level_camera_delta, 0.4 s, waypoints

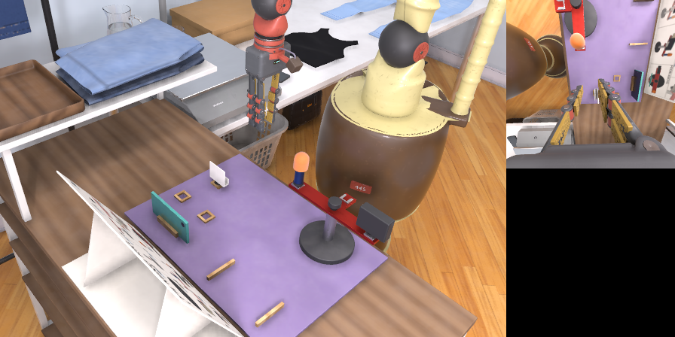R 58 636 989, 1 100 -1, -73 0 -69, 32. Camera 1741, 3 62 78, 100 -5 0

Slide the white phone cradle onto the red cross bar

R420527552501500501495
